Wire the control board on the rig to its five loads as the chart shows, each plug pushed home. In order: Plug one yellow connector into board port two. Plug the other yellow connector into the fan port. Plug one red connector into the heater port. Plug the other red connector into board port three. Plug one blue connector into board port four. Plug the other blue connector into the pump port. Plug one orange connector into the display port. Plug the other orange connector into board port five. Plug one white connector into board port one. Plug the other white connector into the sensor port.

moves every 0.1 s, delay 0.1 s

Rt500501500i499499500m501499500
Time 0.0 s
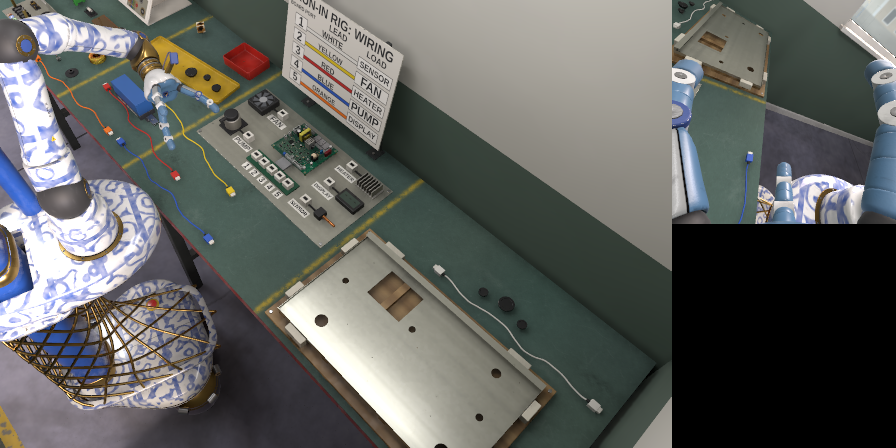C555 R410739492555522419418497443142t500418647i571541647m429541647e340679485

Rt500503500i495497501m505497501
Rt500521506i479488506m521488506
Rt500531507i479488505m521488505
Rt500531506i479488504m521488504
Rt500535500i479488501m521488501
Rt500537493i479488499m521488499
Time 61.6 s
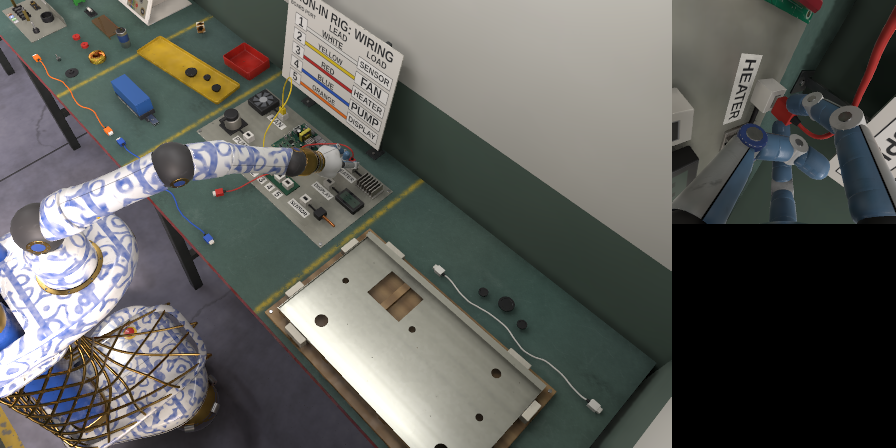C555 R509810520560561552551421534023t500528602i515503647m486505648e414728450

R498507504492499497500
R499507503491500502500
R503504503491500505500
R506495505493501508500
R504496503496501509500
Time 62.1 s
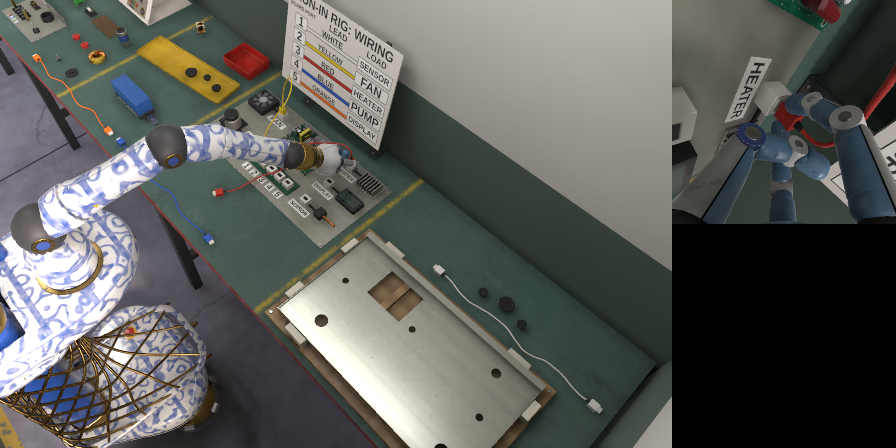C555 R509811521560566545549425544023t500528602i514502646m485504648e409727461

R501499500502501504500
R499501497507500498500
hold
R500500499502500499500
hold
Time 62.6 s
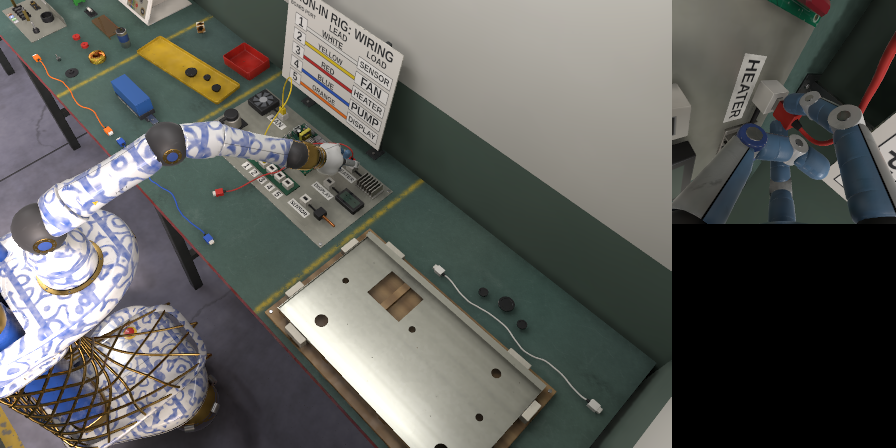C555 R509810521557567547553426541023t500528602i514500646m485503648e408728464

hold
R499502502496500497500
R499503503493500495500
R502502502494500500500
R504501502496500508500
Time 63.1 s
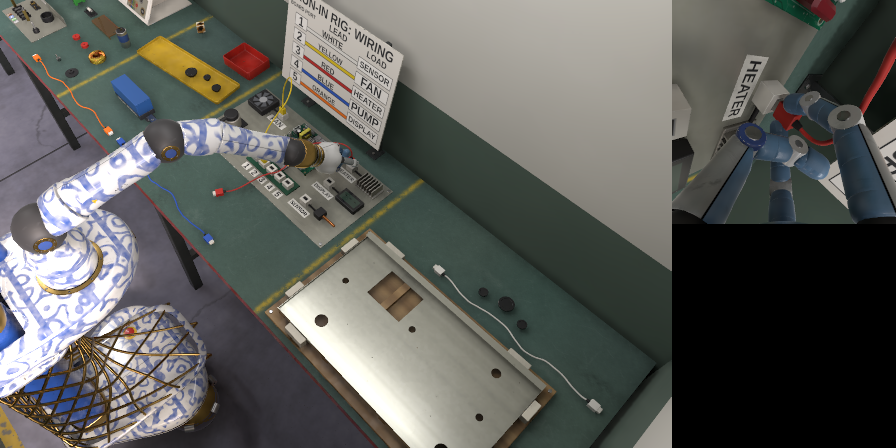C555 R509811521560567543550426545022t500528602i514500646m485503648e407727466

R504501501500501510500e497518516
R503502499505501508500e504512501
R502504497509500503500
R500505496511500497500
R499505496509500493500
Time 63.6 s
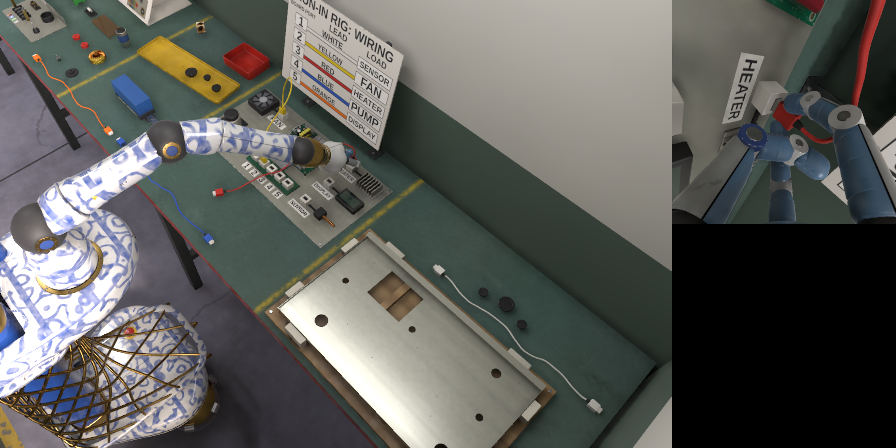C555 R510811521552570548558429540023t500528602i514500646m485503648e407732469

R498505498506500491500e513492466
R497505500501500491500
R497505500496500493500
R497505502494500496500
R498504503493500500500e497500507
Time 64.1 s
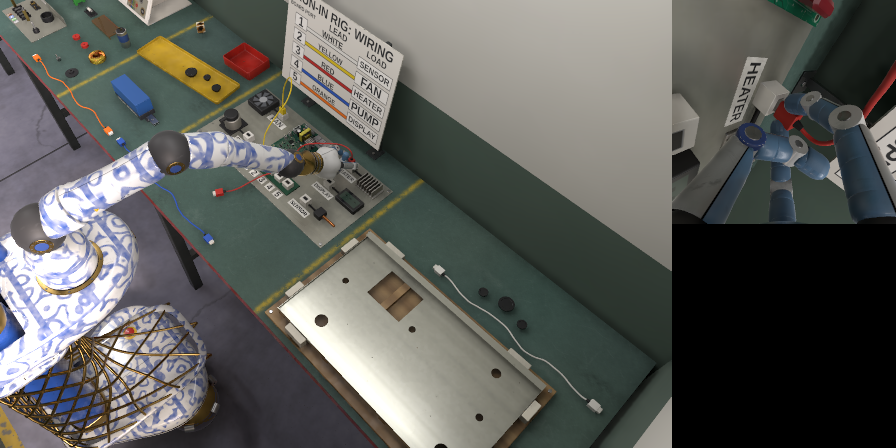C555 R509811521561560551548420536023t500528602i515501646m485503648e411727457

R502504502494500502500e496504512
R503503502494501503500e490506526
R504502502494501506500
R505501502494501510500
R504502502497501510500
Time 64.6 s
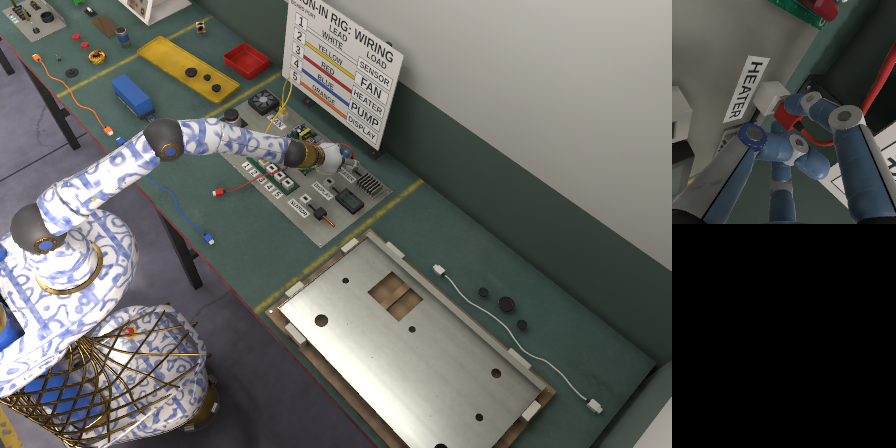C555 R509811521558568544552427545023t500528602i514501646m485503648e407728467

R503503500501501508500
R502505497506500503500
R500506497509500497500
R499506497507500493500
R498507499503500492500
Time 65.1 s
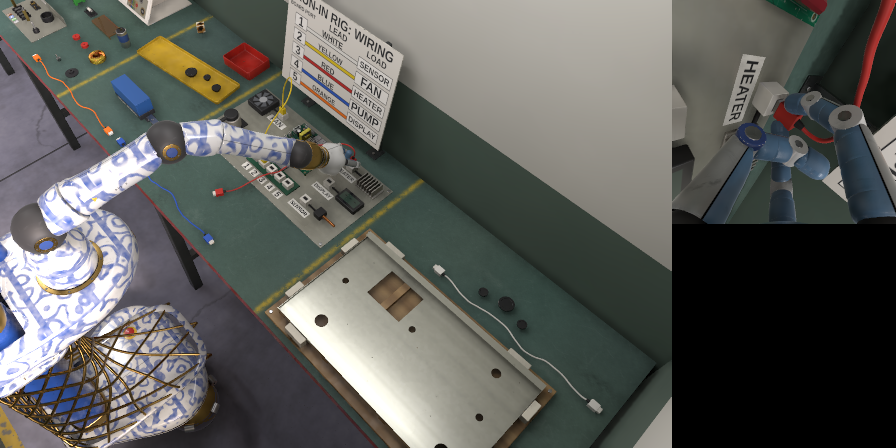C555 R510811521555568549556427539023t500528602i515501646m486504648e407731468

R499506500499500495500
R500504501497500501500
R501503501497500503500e495504514
R501504501
R501504500499500501500
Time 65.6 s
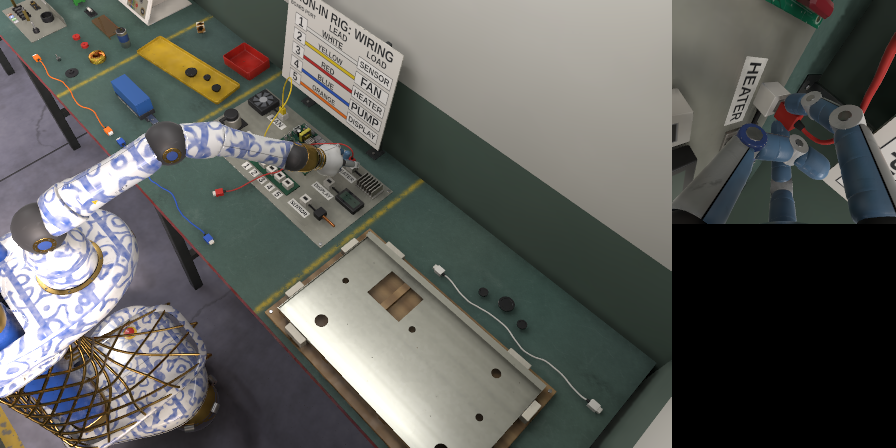C555 R509811521558566548553425540023t500528602i515501646m486504648e408728465

hold
hold
R500504501497500498500
R500504502495500497500
R502504502494500502500
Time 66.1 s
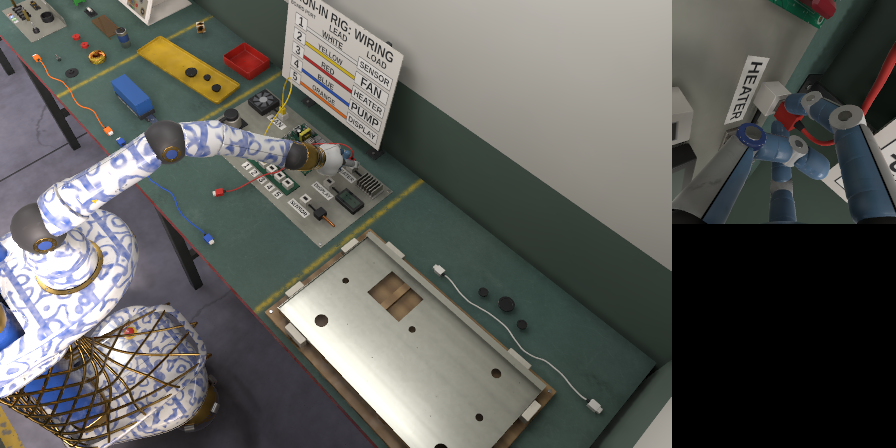C555 R509811521559567546551425542023t500528602i515501646m486504648e408728466

R504503502495500508500
R504503502498501509500
R503504500503501506500
R501506498507500500500
R500507497509500496500
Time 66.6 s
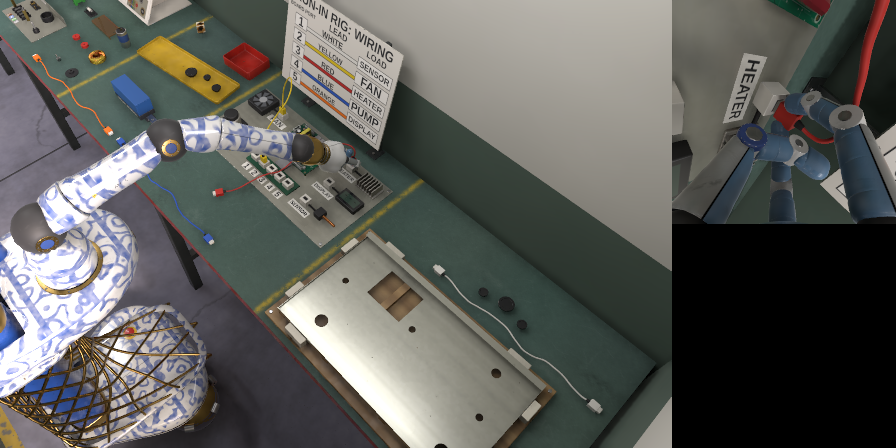C555 R510811521552572545558431543023t500528602i515501646m486503648e406733471

R499507497507500493500
R499507498505500492500e513494468
R498507498503500493500e513499470
R498507499500500496500e505500486
R498506501498500498500e499500501
